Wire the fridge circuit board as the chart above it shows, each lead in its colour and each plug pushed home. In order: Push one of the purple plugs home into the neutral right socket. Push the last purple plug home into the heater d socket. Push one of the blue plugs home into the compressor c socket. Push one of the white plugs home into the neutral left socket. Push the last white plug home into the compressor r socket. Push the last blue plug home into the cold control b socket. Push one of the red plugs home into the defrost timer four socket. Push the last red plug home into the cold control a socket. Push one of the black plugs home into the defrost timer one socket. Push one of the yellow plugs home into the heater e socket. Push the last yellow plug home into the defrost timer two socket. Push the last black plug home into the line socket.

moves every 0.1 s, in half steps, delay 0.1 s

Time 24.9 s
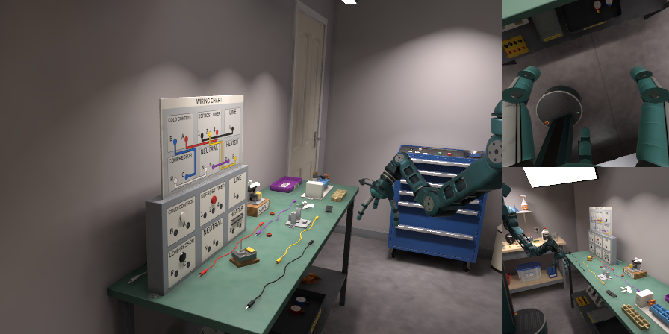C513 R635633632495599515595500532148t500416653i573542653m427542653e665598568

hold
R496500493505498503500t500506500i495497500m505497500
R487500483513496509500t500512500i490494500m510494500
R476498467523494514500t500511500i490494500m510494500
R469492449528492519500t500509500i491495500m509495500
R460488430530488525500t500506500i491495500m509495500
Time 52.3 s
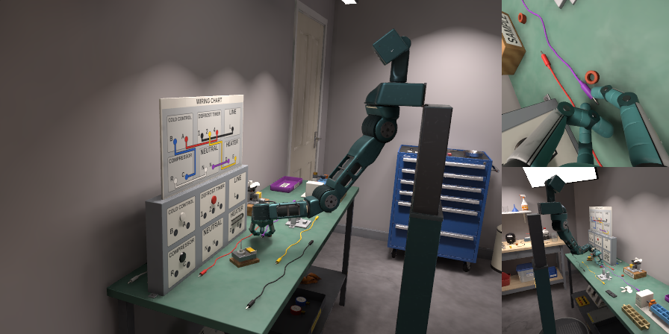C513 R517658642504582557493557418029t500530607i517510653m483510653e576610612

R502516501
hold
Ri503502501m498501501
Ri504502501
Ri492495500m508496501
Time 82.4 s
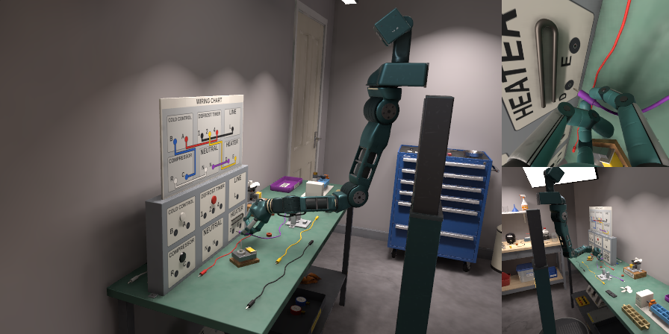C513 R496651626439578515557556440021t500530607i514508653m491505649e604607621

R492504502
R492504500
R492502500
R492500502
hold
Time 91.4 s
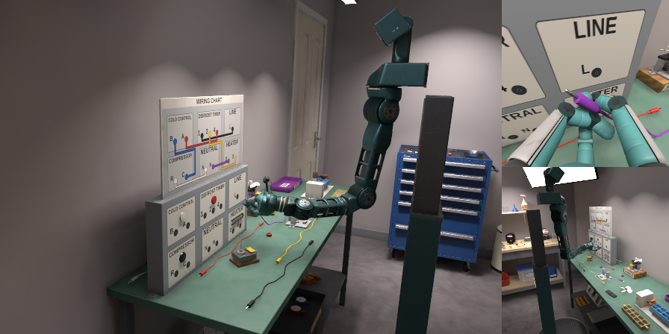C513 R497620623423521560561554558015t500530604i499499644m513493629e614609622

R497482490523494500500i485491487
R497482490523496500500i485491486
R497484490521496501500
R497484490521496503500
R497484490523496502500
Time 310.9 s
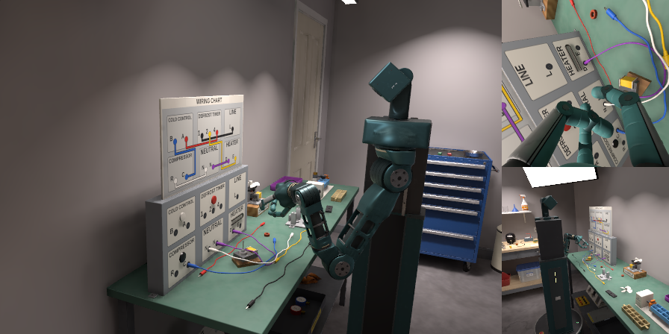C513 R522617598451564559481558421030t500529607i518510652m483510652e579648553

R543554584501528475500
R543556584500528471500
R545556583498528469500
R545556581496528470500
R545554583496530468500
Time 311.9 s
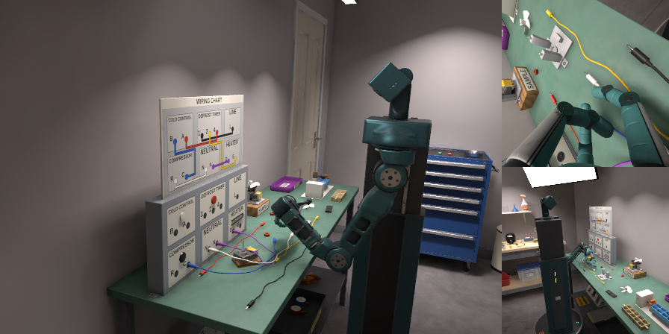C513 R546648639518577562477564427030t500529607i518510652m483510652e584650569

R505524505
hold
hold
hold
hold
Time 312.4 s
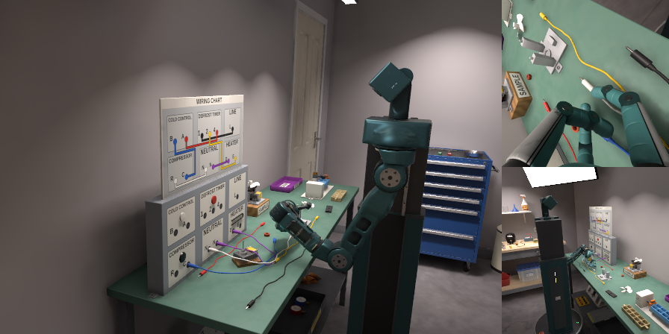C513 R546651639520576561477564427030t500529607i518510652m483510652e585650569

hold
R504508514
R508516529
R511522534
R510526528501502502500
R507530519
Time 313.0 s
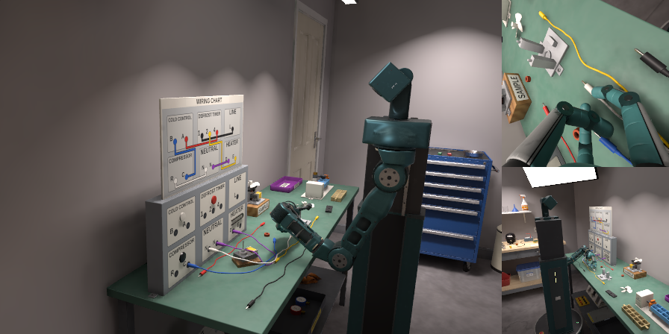C513 R548655645520577561476564427030t500529607i518510652m483510652e586651571

R505532509
R502520501
R500506500
R500504500i501500502m499500501
Rm499501502
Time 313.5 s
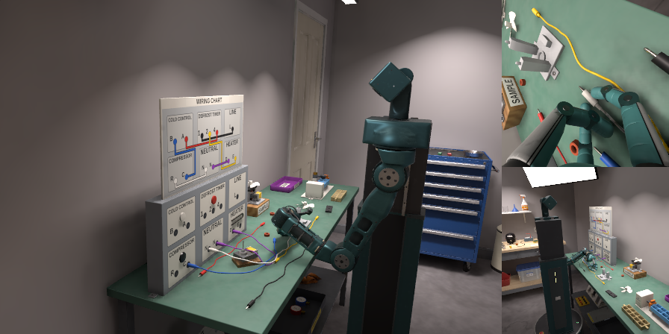C513 R549660647520576562475565428029t500529607i517510651m483510652e588651571

Ri490494501m509495501
Ri478487486m522487486
Ri480488486m520488486
Ri484492487m516492487
Ri485493490m515493490
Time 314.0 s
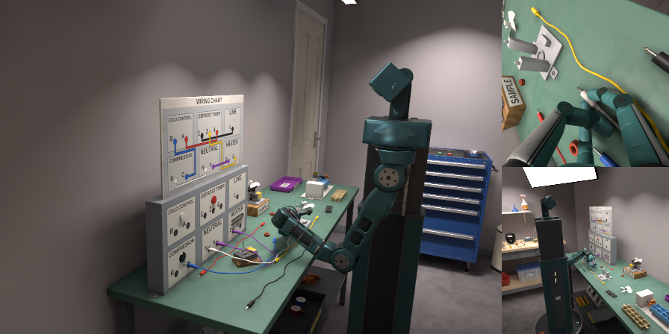C513 R549660647520576561475564428020t500529607i511506651m489507651e588651571

Ri485493491m515493491
Ri485493491m515493491
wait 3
R500496500
R500494500
R500494500
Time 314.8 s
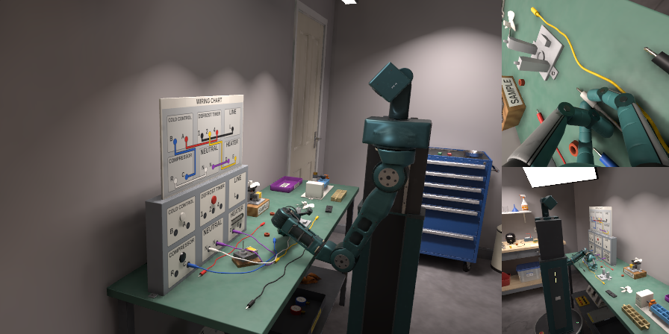C513 R549660647520576561475564428020t500529607i511506650m488507650e588651571

R500492500
R500488500
R500484500
R500478500
R500476500
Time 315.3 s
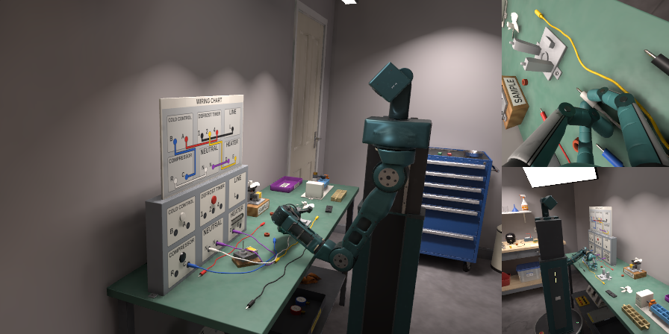C513 R549657647520577561475564428020t500529607i511506650m488507650e587651571

R500480500
R500486500
R500492500
hold
hold
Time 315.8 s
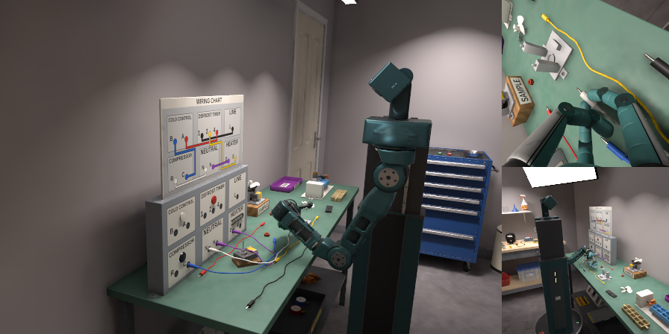C513 R549653647520577561475564428020t500529607i511506650m488507650e585650572

hold
hold
hold
R501502498
hold
hold
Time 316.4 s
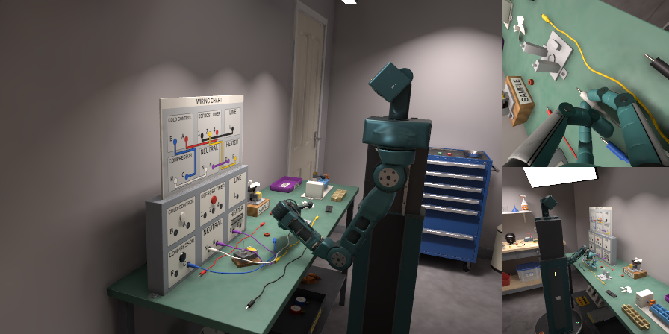C513 R549653647520576561475564428020t500529607i511506650m488507650e586650572

hold
R499472488510498497500
R497444474519496493500
R497418459523496492500
R497402451525496493500
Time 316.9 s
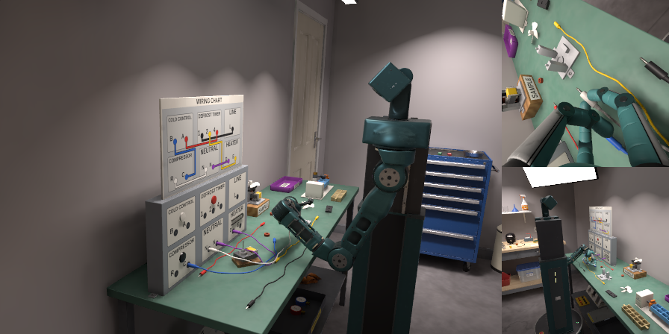C513 R548642642521568570480573435020t500529607i511506650m488507650e585650569

R497396443525498493500
R494398439525498493500
R490400434525498493500
R487404429526498495500
R483410424526496495500
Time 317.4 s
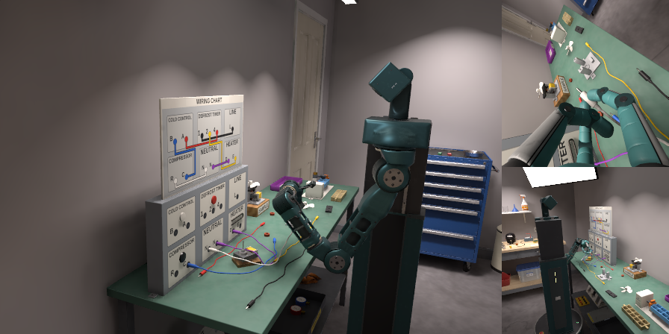C513 R547616627522551583485586451020t500529607i511506650m488507650e579648564

R479414421523494494500
R475420416521490494500
R472424412522486496500
R469430409520482499500
R464438406516480500500
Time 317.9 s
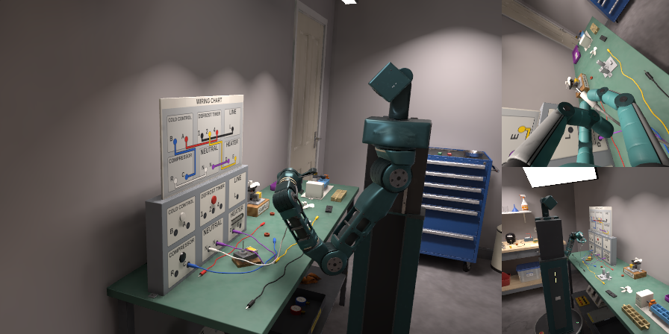C513 R540594604515531594492595469020t500529607i511506650m488507650e571644552

R459450401512476499500
R453460397510472499500
R449468396506472500500
R449474396502470499500
R449478396496470499500
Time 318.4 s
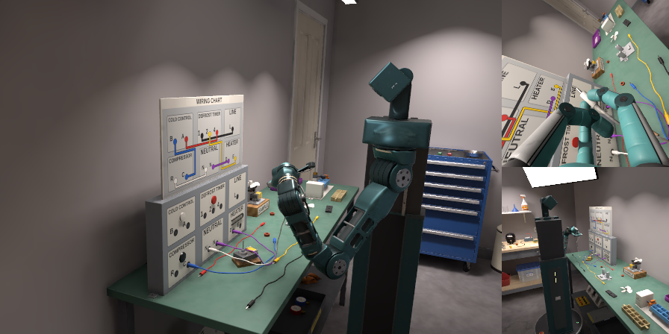C513 R526581574489523597500597477020t500529607i511506650m488507650e567638532

R447484396491468498500
R444496399484464496500
R440510402481460493500
R437532413478460489500
R432552425478460487500
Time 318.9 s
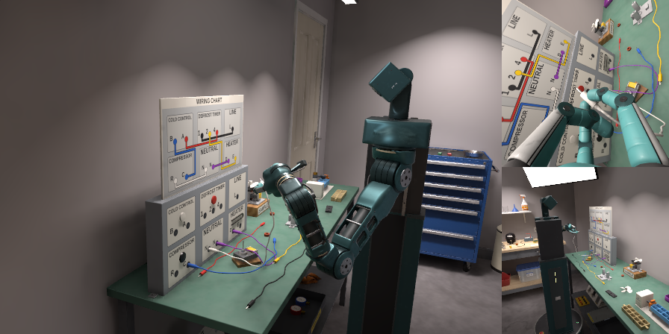C513 R511581549463535586512594468020t500529607i511506650m488507650e566630519

R431568436479460485500
R431576444481460484500
R431582452485462483500
R431586461487464483500
R431590469487466483500
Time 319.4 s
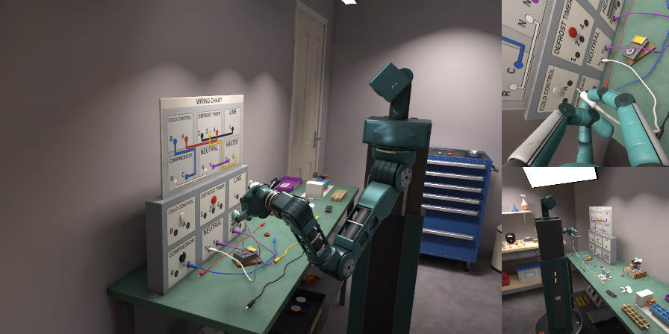C513 R490604531442556560541583462020t500529607i511506650m488507650e568632519

R432594479489468482500
R431598490491472484500
R433600497490476484500
R435600503488480485500
R436600507488482485500
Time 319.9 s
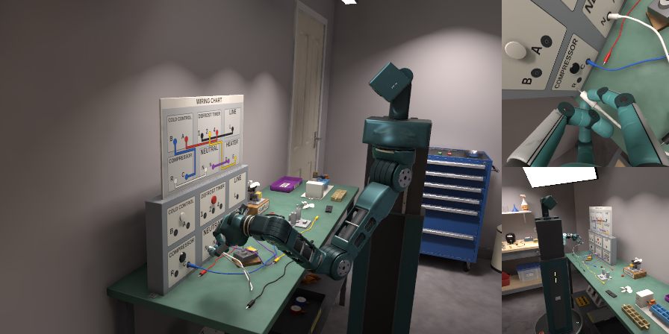C513 R473628527440569541560572466020t500529607i511506650m488507650e567635526

R433596514486486485500
R432584518486490487500
R443560520490494492500
R458534520495496497500
R477514515
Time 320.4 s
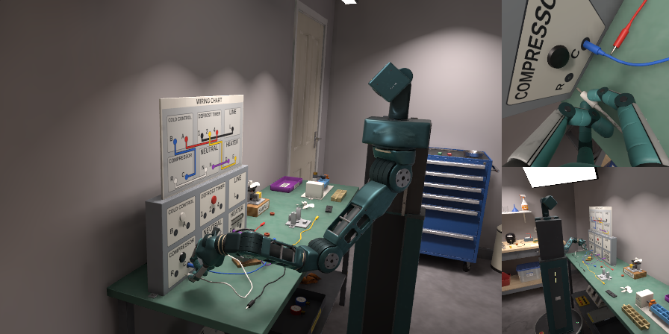C513 R457650530445579527571561465020t500529607i511506650m488507650e561632533

hold
R499500502
hold
hold
hold
hold
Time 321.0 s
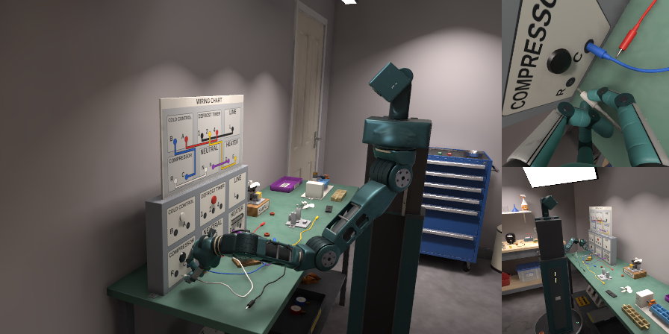C513 R455651531445579527571561466020t500529607i511506650m488507650e559631534

R495496505
R488492509501500502500
R486494508
R486500504
R490502501
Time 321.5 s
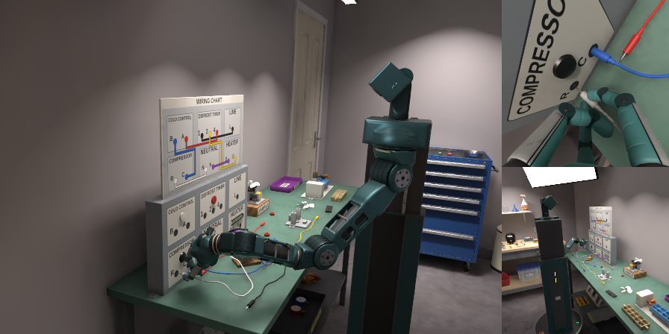C513 R453650533444579527571562466020t500529607i511506650m488507650e557630534

R492504500
R494504502
R495502503
R495500503
R494498502
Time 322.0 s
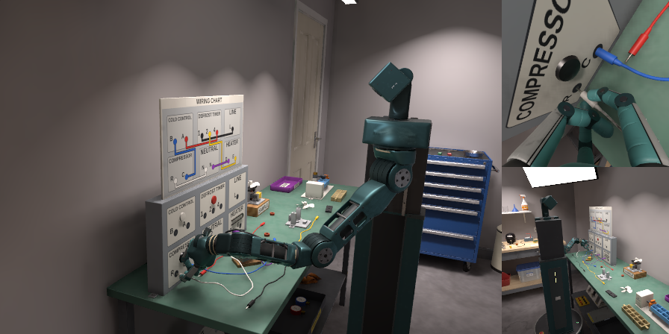C513 R451651533444579527571562466020t500529607i511506650m488507650e556629534

R496498501
hold
R496500501
hold
hold
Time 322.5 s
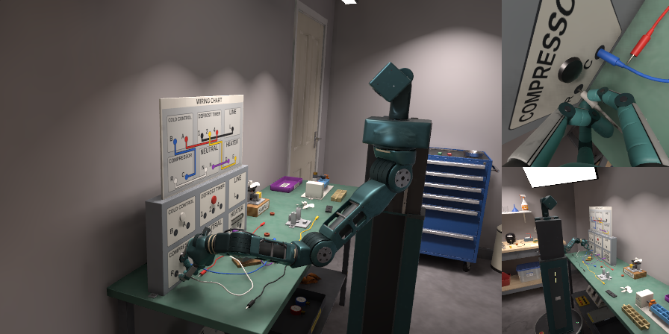C513 R450651533444579527571562466020t500529607i511506650m488507650e556628534

hold
R497500503
R493500504
R491498505
R493498504
R494500502
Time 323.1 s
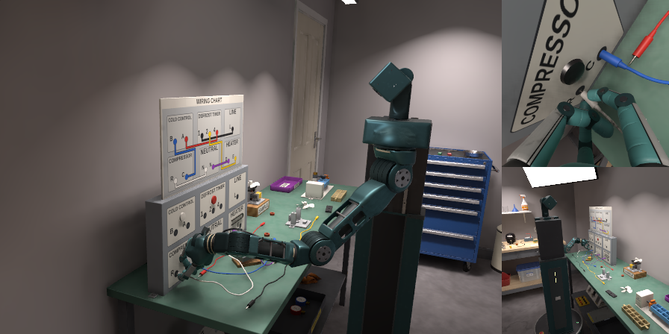C513 R449650534444579527571562466020t500529607i511506650m488507650e555627535

hold
hold
Rt500500499i503502499m497502499
Ri511506498m489506498
hold
